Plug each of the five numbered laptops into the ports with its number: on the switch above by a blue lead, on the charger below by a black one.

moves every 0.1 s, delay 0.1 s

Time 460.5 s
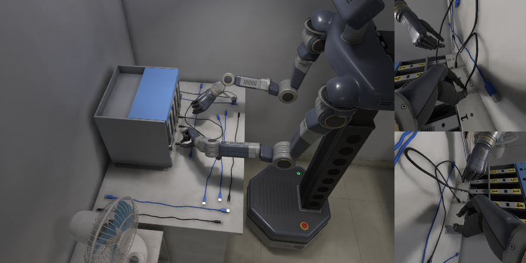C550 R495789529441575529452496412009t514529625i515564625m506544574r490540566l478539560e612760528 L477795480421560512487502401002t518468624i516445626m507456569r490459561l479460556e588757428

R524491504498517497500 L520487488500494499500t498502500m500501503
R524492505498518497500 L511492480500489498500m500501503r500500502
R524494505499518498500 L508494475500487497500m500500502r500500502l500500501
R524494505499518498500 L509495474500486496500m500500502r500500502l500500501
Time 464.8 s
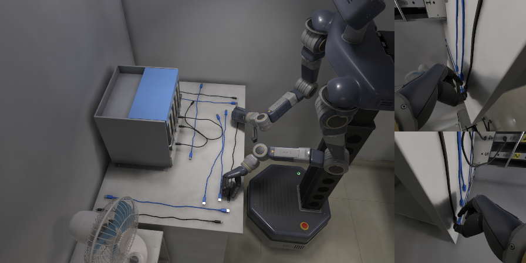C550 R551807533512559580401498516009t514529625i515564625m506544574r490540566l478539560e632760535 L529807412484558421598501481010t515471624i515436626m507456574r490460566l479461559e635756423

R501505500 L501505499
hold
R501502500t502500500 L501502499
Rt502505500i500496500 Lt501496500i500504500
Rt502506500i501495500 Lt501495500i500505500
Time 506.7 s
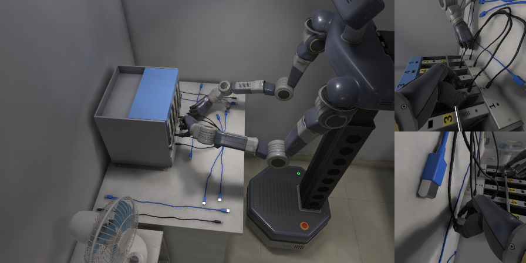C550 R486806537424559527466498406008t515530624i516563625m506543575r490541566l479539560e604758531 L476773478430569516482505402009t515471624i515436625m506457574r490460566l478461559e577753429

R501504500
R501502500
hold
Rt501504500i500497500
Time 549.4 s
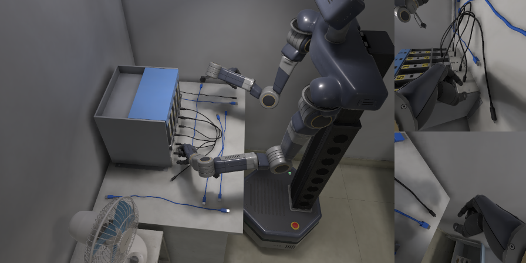C550 R549781568556582488524499597009t515530624i515564625m507544574r490540566l479539560e582753512 L474792453428568516482505402009t515470625i515436625m507457574r490460566l478461560e578758426

R504502502 L498500498500500499500
R502500500500501500500 L499501498
L499501498
L499500498
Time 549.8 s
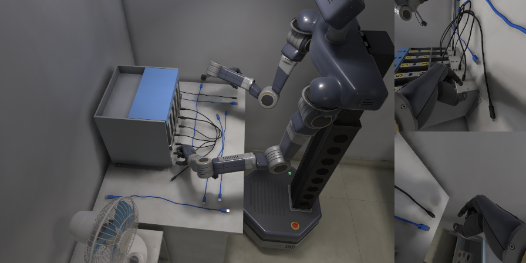C550 R549782568556582486527498596009t515530624i515564625m507544574r490540566l479539560e581753511 L473793452429568516482505402009t515470625i515436625m507457574r490460566l478461560e577758426

L499500498
R501500500 L499500498
L499500499
L500500499
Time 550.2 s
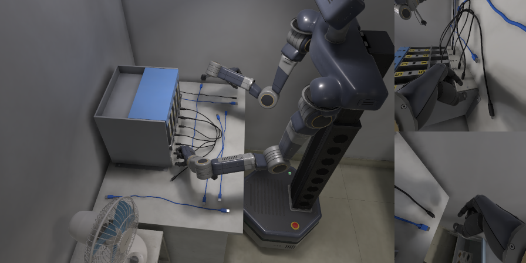C550 R549782568556582486527498596009t515530624i515564625m507544574r490540566l479539560e581753511 L472793451429568516483505402009t515470625i515436625m507457574r490460566l478461560e576758426

L500500500500501500500
hold
hold
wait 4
R498513502499499494500e489495496
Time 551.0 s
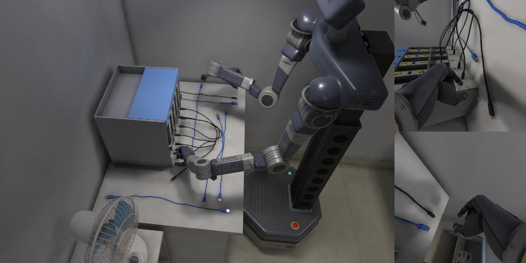C550 R549782568556582486527498596009t515530624i515564625m507544574r490540566l479539560e581753511 L471794451429568517482505402009t515470625i515436625m507457574r490460566l478461560e575757425

R495527503497497488500e479489493
R493532503496496486500e475487497
R494531503497496486500e477489506
R495531502497497487500
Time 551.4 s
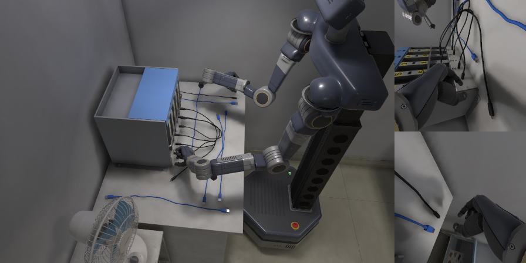C550 R548791569568572485523498597009t515530624i515564625m507544574r490540566l479539560e574749510 L471794451429568517482505402009t515470625i515436625m507457574r490460566l478461560e575758425

R496530502497497489500 L502499500
R498525502499498494500
R500519500500499498500
R501514499
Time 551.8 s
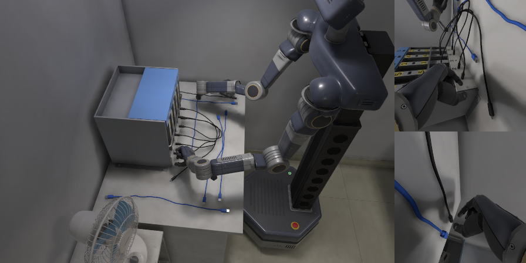C550 R546804570579559486519498598009t515530624i515564625m507544574r490540566l479539560e566746517 L472794451429568517482505402009t515470625i515436625m507457574r490460566l478461560e575758425

R501510500
R501505500
hold
R501502500499500500500
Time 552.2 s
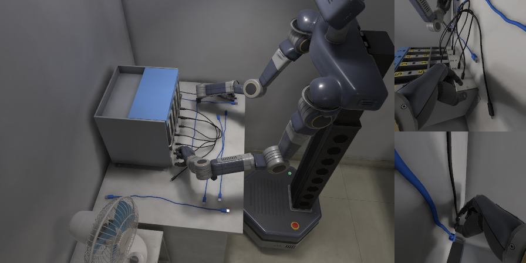C550 R546808570580559486519498598009t513530624i515564625m507544574r490540566l479539560e564745519 L472794451429568517482505402009t515470625i515436625m507457574r490460566l478461560e576758425

Rt502504500i501495500
Rt502505500
Ri501494500
R502502499t501505500i501492499
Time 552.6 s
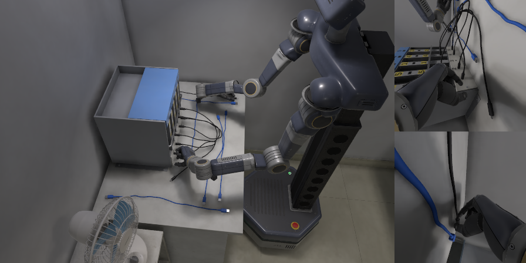C550 R546808570580558486519498598006t514532624i515563626m507544574r490540566l479539560e564745519 L472794451429568517482505402009t515470625i515436625m507457574r490460566l478461560e575758425

Rt501505500i501491499
Rt501505500i501490499
Rt501505500i501490499
Rt501502499i501492498
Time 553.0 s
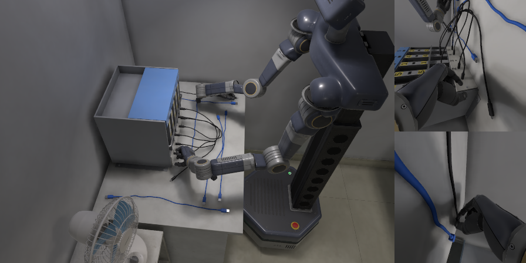C550 R546808570580559486518498598001t514537625i515561627m507544574r490540566l479539560e564745519 L472794451429568517482505402009t515470625i515436625m507457574r490460566l478461560e575758425

Rt502506498i502488496m500500499r500500499l500501499
Rt502510496i503484494m500500497r500500497l500500497
Rt502512496i503483494l501500497
R502502499i503483494m500500497r500500497l501500497
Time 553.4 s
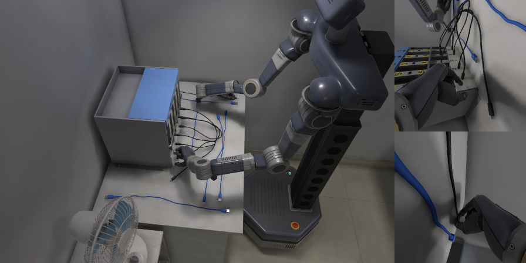C550 R546808570580558487518497598000t514538624i515560627m507544573r490540565l479539559e564745519 L472794451429568517482505402009t515470625i515436625m507457574r490460566l478461560e575758425

R502501499m500500497r500500497l501501497
R502498499m500500497
R502494498m500500497r500500497l500500498
R502488499t501510497i502486496m500500497r500501497l500500498
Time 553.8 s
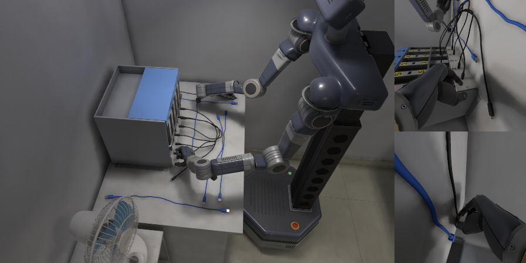C550 R546807570580559486519498598000t515538624i516559626m507544569r490540561l479540555e565745518 L471794451429568517482505402009t515470625i515436625m507457574r490460566l478461560e575758425

R501484500t500507498i501490497m500500497l500500498
R501489500t500506498i501491497m500500497l500501499
Rt500507498m500500499r499501500
R501499500i501492498m500500501
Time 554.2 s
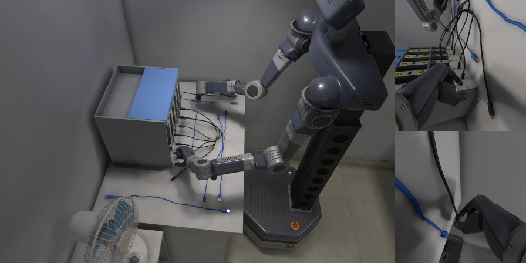C550 R546803570580559486519498598000t515536625i516558626m507544566r490541558l479540553e566746517 L472794451429568517482505402009t515470625i515436625m507457574r490460566l478461560e575758425

Rr500501501l500500501
R501499501500499500500
R500496505500496500500
R498493509500491500500
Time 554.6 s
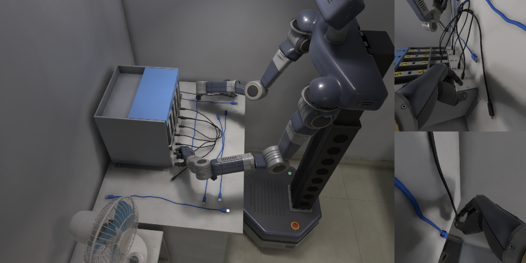C550 R546802570580559486518499598000t514536625i516558627m507544566r490542559l478540554e566746516 L472794451429568517482505402009t515470625i515436625m507457574r490460566l478461560e575758425

R497489511500486501500 L501499499
R496486512500483501500e517508490 L502499499
R495484508501482501500
R494483504500482502500
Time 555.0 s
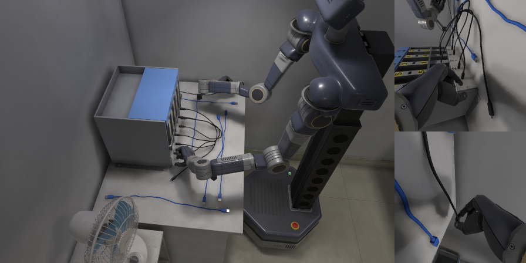C550 R544798576581559502499499600000t514536625i516558627m507544566r490542559l478540554e572749514 L472794451429568517482505402009t515470625i515436625m507457574r490460566l478461560e576758425

R493482500500482502500 L501499499500499500500
R494482496500482502500
R494482492499482503500
R494482489499482503500
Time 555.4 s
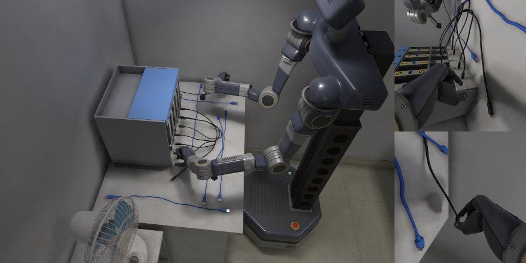C550 R541790577575561524471498596000t514536625i516558627m507544566r490542559l478540554e583754511 L472793450429568516483505402009t515470625i515436625m507457574r490460566l478461560e576758425

R494482485499482503500 L502499500
R494483483498483503500
R495483481498483503500 L501500499
R495483478498482503500t501508498 L501500499
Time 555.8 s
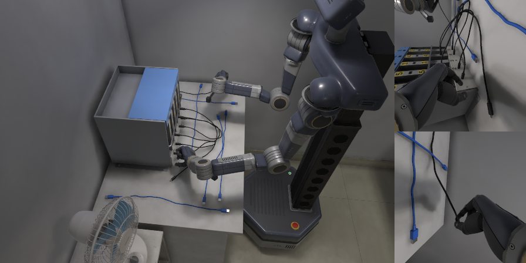C550 R537783571563566542446498584000t514536625i516558627m507544566r490542559l478540554e596758513 L472793450429568516483505402009t515470625i515436625m507457574r490460566l478461560e576758425

R495483475497482503500
R496483474496483502500
R496484473496483502500 L501499500
R496485471496483503500
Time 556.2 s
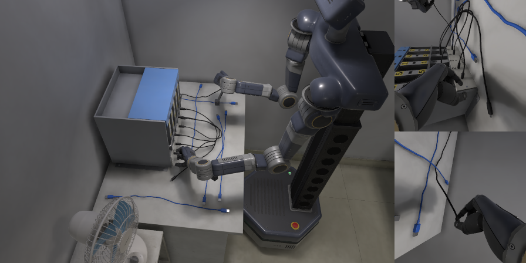C550 R534775561546570555425498566000t515536625i516559627m507544566r490542559l478540554e605760520 L472793450429568516483505402009t515470625i515436625m507457574r490460566l478461560e576758425

R496486469496483503500 L501499499
R497487469496483502500
R498487468496483502500
R498488467496483502500
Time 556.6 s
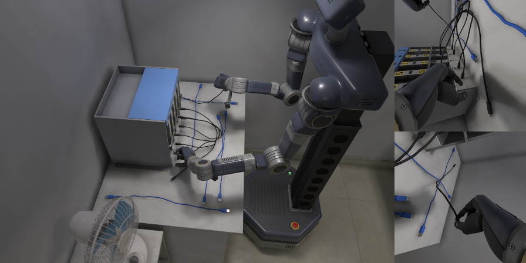C550 R531769547527575560410498543000t515537625i516559627m507544566r490542559l478540554e610760525 L472793450429568516483505402009t515470625i515436625m507457574r490460566l478461560e576758425

R498489466495483501500
R498489465495482501500
R498490465495482501500 L501499499
R499492465495483500500
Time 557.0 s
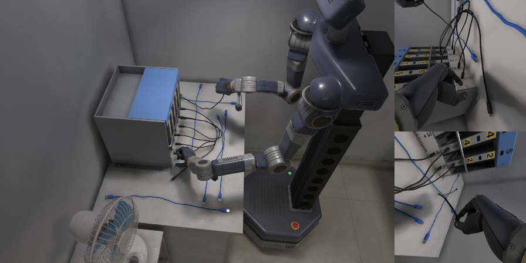C550 R529764532509579560401498517000t515537625i516559627m507544566r490542559l478540554e611761528 L472793450429568516483505402009t515470625i515436625m507457574r490460566l478461560e576758425

R500493465496483500500
R500493465496482500500
R500494465496482500500 L501500500500499499500
R500495465496482499500 L501500499
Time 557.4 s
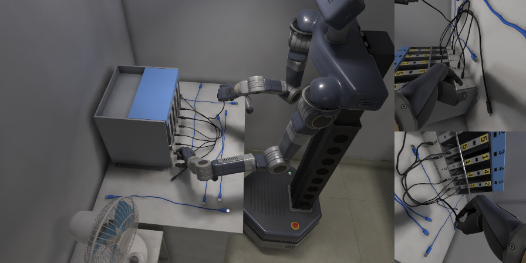C550 R528761516493583555401498490000t515537625i516559627m507544566r490542559l478540554e610761527 L472793449429568516483505402009t515470625i515436625m507457574r490460566l478461560e576758425

R500497467496483499500 L501499499500500500500
R500497468496483499500e501499493
R500498468497482499500e501499492
R500499469498481499500
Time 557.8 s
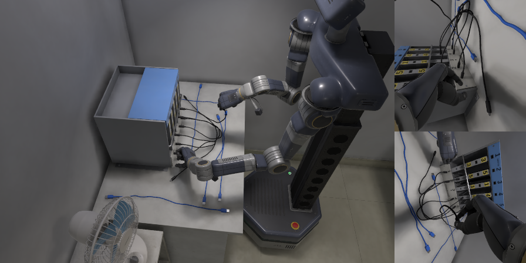C550 R527760500480586547407499463000t515537625i516559627m507544566r490542559l478540554e610760525 L472793449429569516483505402009t515470625i515436625m507457574r490460566l478461560e576758425

R499500472498482499500 L501499500
R499501474499482500500 L500499499
R498503477500482501500
R496503480500482501500t501509497
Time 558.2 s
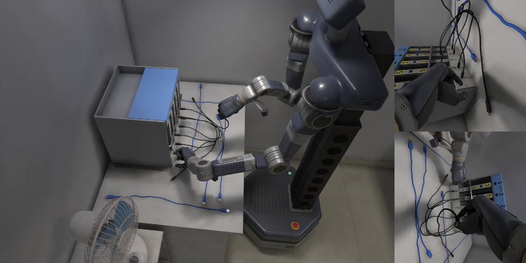C550 R525760486469587538421499439000t514536625i516559627m507544566r490542559l478540554e609760522 L472793449429569516483505402009t515470625i515436625m507457574r490460566l478461560e576758425

R494503485501482501500t502510497i502490497 L501499500500499500500
R491504489502482503500t502511496i502489496m500500499r500500499l500501499
R487505496503483505500t502512496i502488496m500500498r500501498l500501498 L501499499
R482506503503484506500t502513496i502487496m500500497 L500499499
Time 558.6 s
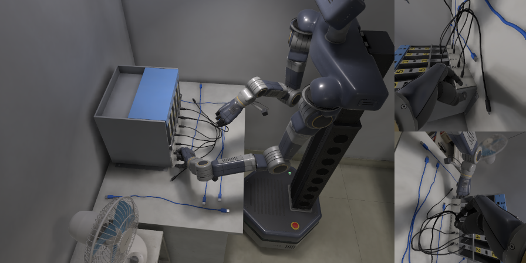C550 R522761478457585530441499419000t515537625i516558627m507544566r490542559l478541554e608760522 L472793448429569515484506401009t515470625i515436625m507457574r490460566l478461560e576758425

R476508510504484508500t501514495i502486495r500501498
R470510516504486511500l500500499 L500499500
R465514521504488512500t501513496m500501499 L500499500
R462518525504489512500t502513496 L500499500
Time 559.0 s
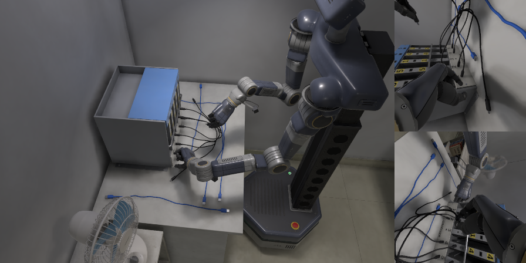C550 R510765482441578523462498407000t514537624i516558626m507544564r490543557l478541552e609760524 L472793448429569515484506401009t515470625i515436625m507457574r490460566l478461560e576758425

R462524523504490511500 L500499500
R464530519503492510500 L500499500500499500500
R468537514502493508500 L500499499
R473542509501493506500e487498488
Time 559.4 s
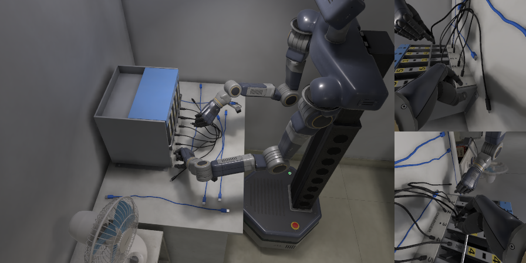C550 R490777492426565516477499403000t515537625i516558626m507545563r490543556l478541551e605760522 L471793448429569515485506401009t515470625i515436625m507457574r490460566l478461560e575757425

R481541504500493504500e487498489 L500499500
R488537499500494503500e488498492
R493528498501496502500
R496519498501497501500
